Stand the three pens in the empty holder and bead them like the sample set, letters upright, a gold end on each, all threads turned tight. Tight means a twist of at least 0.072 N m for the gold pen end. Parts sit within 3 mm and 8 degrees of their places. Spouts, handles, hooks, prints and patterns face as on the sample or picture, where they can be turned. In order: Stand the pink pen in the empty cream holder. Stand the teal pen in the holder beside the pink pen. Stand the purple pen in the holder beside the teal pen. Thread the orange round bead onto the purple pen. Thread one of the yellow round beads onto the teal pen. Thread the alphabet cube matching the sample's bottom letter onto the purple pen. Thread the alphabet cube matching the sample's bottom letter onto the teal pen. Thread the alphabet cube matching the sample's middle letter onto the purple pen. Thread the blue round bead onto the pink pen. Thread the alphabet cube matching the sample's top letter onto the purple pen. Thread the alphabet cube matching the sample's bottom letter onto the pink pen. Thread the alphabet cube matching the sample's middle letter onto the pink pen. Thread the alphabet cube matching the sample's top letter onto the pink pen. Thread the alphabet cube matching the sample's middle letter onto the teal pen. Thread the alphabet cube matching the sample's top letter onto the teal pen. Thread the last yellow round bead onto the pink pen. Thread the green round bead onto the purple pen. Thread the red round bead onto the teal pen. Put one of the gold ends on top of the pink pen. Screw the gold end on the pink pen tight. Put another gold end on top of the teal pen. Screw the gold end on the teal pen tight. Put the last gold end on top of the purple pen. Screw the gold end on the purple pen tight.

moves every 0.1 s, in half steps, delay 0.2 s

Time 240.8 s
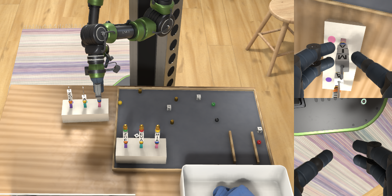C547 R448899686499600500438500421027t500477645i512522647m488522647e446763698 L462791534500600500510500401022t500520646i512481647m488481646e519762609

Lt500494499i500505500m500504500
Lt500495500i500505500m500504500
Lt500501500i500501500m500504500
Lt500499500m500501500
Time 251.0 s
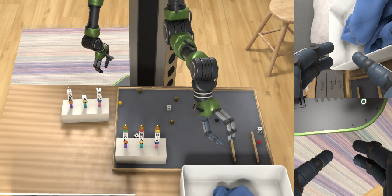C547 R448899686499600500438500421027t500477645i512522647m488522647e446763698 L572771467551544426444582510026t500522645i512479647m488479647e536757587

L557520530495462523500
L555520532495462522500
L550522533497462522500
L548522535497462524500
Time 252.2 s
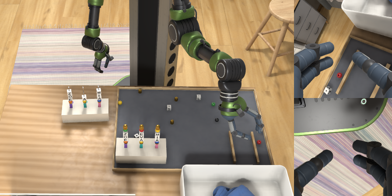C547 R448899686499600500438500421027t500477645i512522647m488522647e446763698 L598782483565566462424553462026t500522645i512479647m488479647e543757588

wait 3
L497498504
hold
hold
L500500502
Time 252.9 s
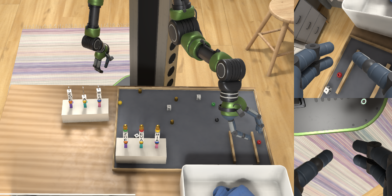C547 R448899686499600500438500421027t500477645i512522647m488522647e446763698 L598782483565566462424553462026t500522645i512479647m488479647e543757588

hold
hold
L513508515498486508500
L527516528499474516500
L535522536497466522500
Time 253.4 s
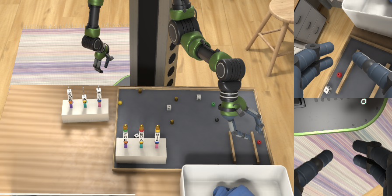C547 R448899686499600500438500421027t500477645i512522647m488522647e446763698 L598782483565566463424553461026t500522645i512479647m488479647e542757588

L535522538495464523500
L533522540495462525500
L529522539495462525500
L527522538495462523500
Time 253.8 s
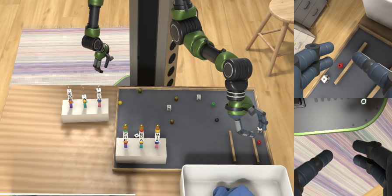C547 R448899686499600500438500421027t500477645i512522647m488522647e446763698 L604786489562574475428542445026t500522645i512479647m488479647e544757588

L525522538495464523500
L523520537495464523500
L523520537495464525500
L519518535495462525500
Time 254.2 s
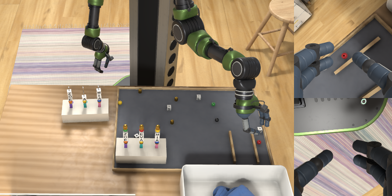C547 R448899686499600500438500421027t500477645i512522647m488522647e446763698 L609790496554583486437529428026t500522645i512479647m488479647e547757589

L519518535497462524500
L515518534495464523500
L516518532495464523500
L514516532495464525500
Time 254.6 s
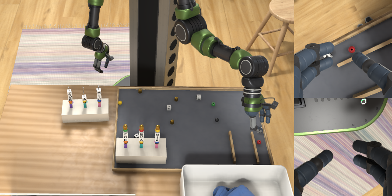C547 R448899686499600500438500421027t500477645i512522647m488522647e446763698 L612793502543590496452519414026t500522645i512479647m488479647e549756590

L512514529495464525500
L510514529495464525500
L510514529493464525500
L511514527493464525500
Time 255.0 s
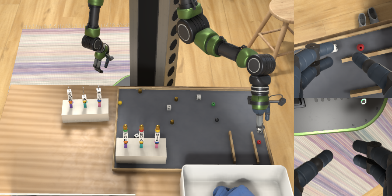C547 R448899686499600500438500421027t500477645i512522647m488522647e446763698 L615796508528596501471509405026t500522645i512479647m488479647e551756591

L509514526493464525500
L507516524495466523500
L506516520495468523500
L505518515496476518500
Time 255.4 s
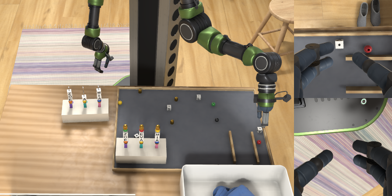C547 R448899686499600500438500421027t500477645i512522647m488522647e446763698 L616799512512599501492502400026t500522645i512479647m488479647e553756592

L504516511495482513500
L502512509
L501506504
hold
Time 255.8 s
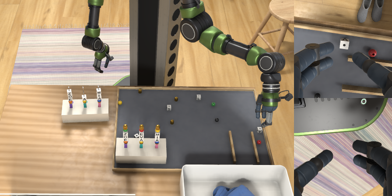C547 R448899686499600500438500421027t500477645i512522647m488522647e446763698 L617802514500600500507500400026t500522645i512479647m488479647e555756593

hold
hold
L498516500t500498499i500503499m500502499
L496534497t500495499i500505499m500504499
L495548495502500500500t500499500i500502500m500501500
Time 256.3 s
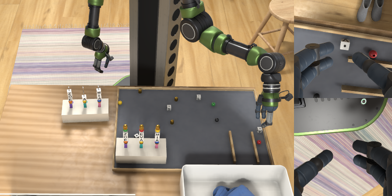C547 R448899686499600500438500421027t500477645i512522647m488522647e446763698 L617803515500600500508500400025t500522645i512479647m488479647e555756593

L497548495t500497499i500503499m500503499
L498540498t500501501i500499500m500500501
L500530502
L500518502
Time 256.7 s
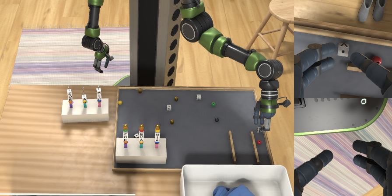C547 R448899686499600500438500421027t500477645i512522647m488522647e446763698 L616811514500600501508501400019t500519644i512483646m488482646e555756593

hold
hold
Lt500496500i500503501m500505500
Lt500495500i500504501m500506500
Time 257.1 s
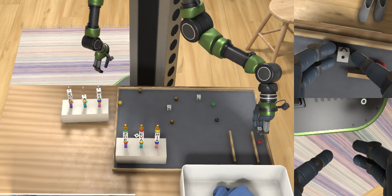C547 R448899686499600500438500421027t500477645i512522647m488522647e446763698 L617814514500600501508501400021t500520646i512482646m488481647e555756593

Lt500495500i500505500m500506500
Lt500495500i500506500m500506500
Lt500499500i500506500m500506500
Lt500497499i500502499m500502499
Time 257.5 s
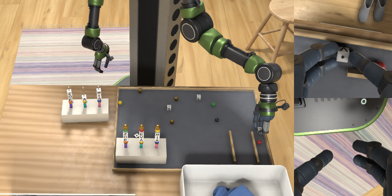C547 R448899686499600500438500421027t500477645i512522647m488522647e446763698 L617814514500600501508501400013t500516646i512485647m488486647e555756593

Lt500494497i500504497m500503498
Lt500490496i500506497m500503498
Li500507497
Li500509497m500503499
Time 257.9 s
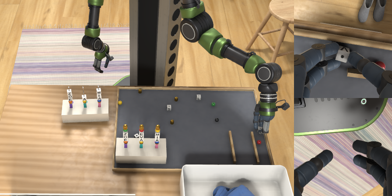C547 R448899686499600500438500421027t500477645i512522647m488522647e446763698 L617814514500600501508501400008t500514645i512486647m488490646e555756593

Lt500494498
Li500510496
hold
hold
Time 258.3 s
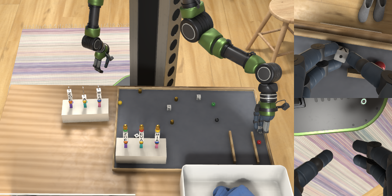C547 R448899686499600500438500421027t500477645i512522647m488522647e446763698 L617814514500600501508501400006t500512645i512486647m488491646e555756593

L500484500
L500462498500502498500
L499428494501506494500
L496406491502514490500
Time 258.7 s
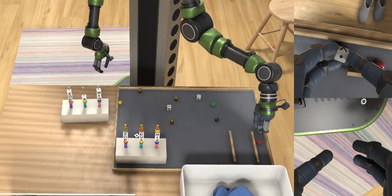C547 R448899686499600500438500421027t500477645i512522647m488522647e446763698 L617812513500600501508501400006t500512645i512486647m488492646e555756593

L492400488505522485500
L487410485506530479500
L485432483509534477500
L484452480509536475500
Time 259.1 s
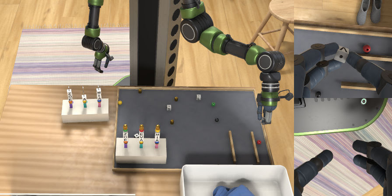C547 R448899686499600500438500421027t500477645i512522647m488522647e446763698 L616796511507600502498502400006t500512645i512486647m488492646e555755591

L484468478509536475500
L485478476509536475500
L485484474507536475500
L483488472507536477500
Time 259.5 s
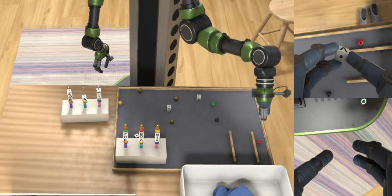C547 R448899686499600500438500421027t500477645i512522647m488522647e446763698 L614787508524597504477510403006t500512645i512486647m488492646e554755589

L481490472507536477500
L480490469507538477500
L480490469507538475500i500511496m500501500
L478488467507538477500
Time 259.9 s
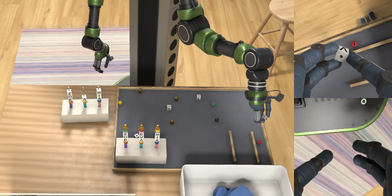C547 R448899686499600500438500421027t500477645i512522647m488522647e446763698 L611785502539592501457519412006t500512645i512486647m488492646e551755587

L476486466507538477500
L474486466505538477500
L472486468505538477500
L470486467507536477500
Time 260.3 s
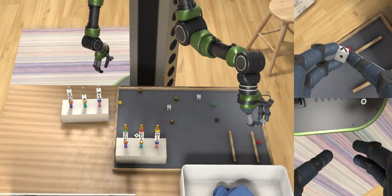C547 R448899686499600500438500421027t500477645i512522647m488522647e446763698 L607782496552585494441530425006t500512645i512486647m488491646e549754585

L469484465507536477500
L467484464507538477500
L465484464505538477500
L462484466505538478500
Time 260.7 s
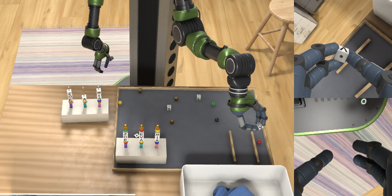C547 R448899686499600500438500421027t500477645i512522647m488522647e446763698 L602779489561577484431543442006t500512645i512486647m488491646e546754584

L460484465505538478500
L458484465506538479500
L456484466507540477500
L452484465506540479500
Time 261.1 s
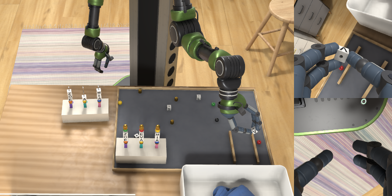C547 R448899686499600500438500421027t500477645i512522647m488522647e446763698 L595776482566569471426554461006t500512645i512486647m488491646e543755583

L452484467505538478500
L448484467505538478500
L447486469505538478500
L445486470506540479500
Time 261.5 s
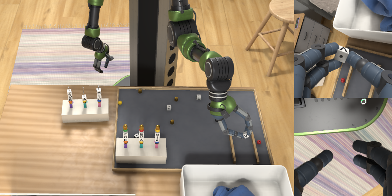C547 R448899686499600500438500421027t500477645i512522647m488522647e446763698 L587773475566561457427566481006t500512645i512486647m488491646e540754581

L443486472506540479500
L441484471506538479500
L436486472505538478500
L436486474505538478500
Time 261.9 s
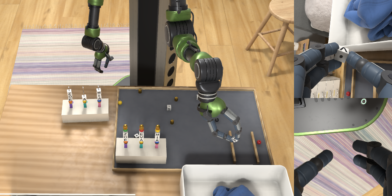C547 R448899686499600500438500421027t500477645i512522647m488522647e446763698 L576770469562554443435576501006t500512645i512486647m488491646e538755581

L435488478505540478500m500499500
L433488478506540479500
L432490482506540479500
L428490481506538479500t500496499i500509497
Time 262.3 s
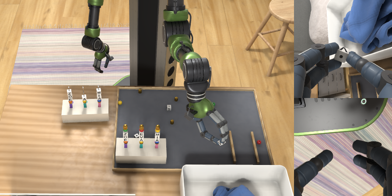C547 R448899686499600500438500421027t500477645i512522647m488522647e446763698 L564768463553548430448584518007t500512645i512486647m488491646e534755580

L428492485506538479500
L427492487506540479500
L426494491505540478500
L426494493504540480500
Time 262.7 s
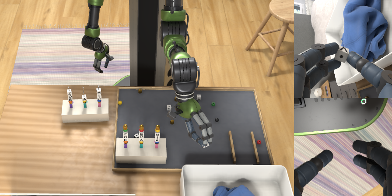C547 R448899686499600500438500421027t500477645i512522647m488522647e446763698 L551766460541545421467588533007t500513645i512486647m488491646e531754580

L426496495506538481500
L423496496506540479500
L423498498506540479500
L424498502506540479500
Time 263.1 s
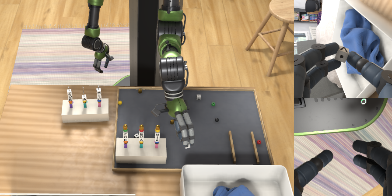C547 R448899686499600500438500421027t500477645i512522647m488522647e446763698 L537765458526543414488590541007t500513645i512486647m488491646e528755580

L423498504506538479500
L423498506506538479500
L422500510506540479500
L424502513506540481500
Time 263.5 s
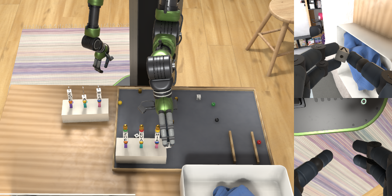C547 R448899686499600500438500421027t500477645i512522647m488522647e446763698 L522764458510544411511588545007t500513645i512486647m488491646e525755580

L425504517506540481500
L425504519506538479500
L426504521506538479500
L428504524506538479500
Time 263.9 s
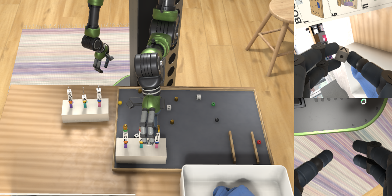C547 R448899686499600500438500421027t500477645i512522647m488522647e446763698 L508765460493548412533584543007t500513645i512486647m488491646e522755581

L429506526506540479500
L431506528506540479500
L432508531506538479500
L432508533506538479500
